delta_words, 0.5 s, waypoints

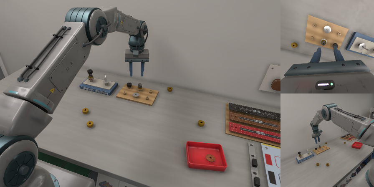R -4 505 871, 1 100 -1, -100 1 -5, 42. Base. Camera 1435, 2 58 81, 100 -3 0

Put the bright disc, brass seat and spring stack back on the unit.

R right 18 down 39 near 2
